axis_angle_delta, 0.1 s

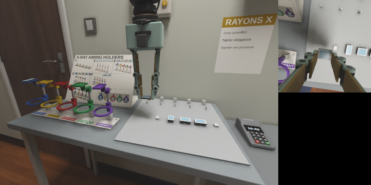R 602 -277 128, 1 -2 -100, 5 -100 2, 39. Camera 135 -400 284, 90 30 -31, 31 -95 -1

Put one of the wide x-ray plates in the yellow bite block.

position: -0.8 3.6 3.8; rotation: 0.30 0.84 0.44 1.1; gripper: 3.0
